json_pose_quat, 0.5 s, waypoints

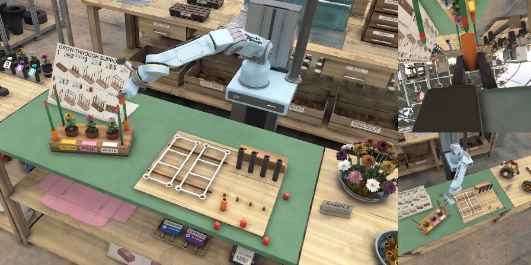R 722 -360 307, 19 -70 -69, 97 25 0, 22. Base. Camera 1701 329 1064, -73 -27 -63, -39 92 5
{"arm": {"position": [0.722, -0.360, 0.307], "rotation": [0.314, 0.562, 0.726, -0.241], "gripper": 0.022}, "base": [0.000, 0.000, 0.000]}

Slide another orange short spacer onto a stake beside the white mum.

{"arm": {"position": [0.727, -0.377, 0.273], "rotation": [0.315, 0.562, 0.726, -0.240], "gripper": 0.000}}
